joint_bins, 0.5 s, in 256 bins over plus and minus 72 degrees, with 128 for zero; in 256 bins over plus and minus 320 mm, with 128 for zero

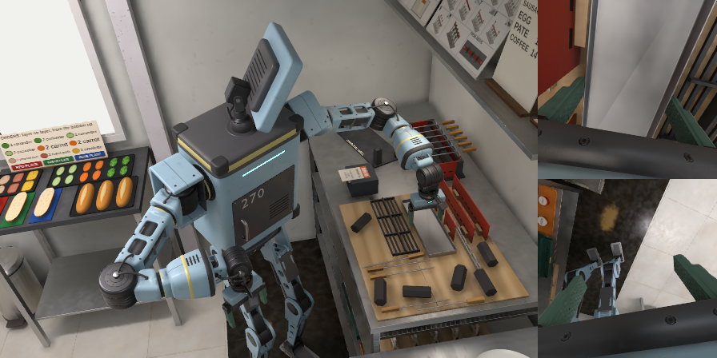R joints 86 67 -91 136 77 -85 70, 298 -269 134, 0 0 -100, 0 -100 0, 110. L joints 51 75 -62 97 76 -73 -12, 373 492 29, -1 1 -100, -56 -83 0, 98. Torso joints 509. Base. Camera 1148 -717 1337, -65 45 -61, 64 76 -12

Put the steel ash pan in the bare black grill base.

128 128 128 128 128 128 128 255 132 132 132 134 132 120 129 199 128 128 128 128
